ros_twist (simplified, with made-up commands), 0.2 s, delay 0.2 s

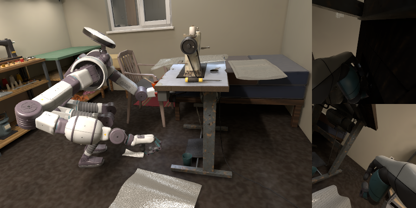R 557 -631 423, 42 -1 -91, 91 -3 42, 0, tips 24 44 133, 27 73 136, 8 54 93. L 1000 71 723, -23 -70 68, -94 34 3, 8, tips 25 -37 133, 27 -74 136, 9 -56 80. Base. Camera 522 -1602 1132, 6 92 -39, 99 -10 -8

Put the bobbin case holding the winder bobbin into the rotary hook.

right_twist: {linear: {x: 0.000, y: 0.000, z: 0.000}, angular: {x: 0.00, y: 0.00, z: 0.00}}
right_gripper: {position: 0.000}
right_thumb: {thumb_x: 0.000, thumb_y: 0.000, thumb_z: 0.000}
right_index: {index_x: 0.000, index_y: 0.000, index_z: 0.000}
right_middle: {middle_x: 0.000, middle_y: 0.000, middle_z: 0.000}
left_twist: {linear: {x: -0.008, y: -0.020, z: 0.011}, angular: {x: 0.00, y: 0.00, z: 0.00}}
left_gripper: {position: 0.000}
left_thumb: {thumb_x: 0.000, thumb_y: 0.000, thumb_z: 0.000}
left_index: {index_x: 0.000, index_y: 0.000, index_z: 0.000}
left_middle: {middle_x: 0.000, middle_y: 0.000, middle_z: 0.000}
cmd_vel: {linear: {x: 0.000, y: 0.000}, angular: {z: 0.00}}
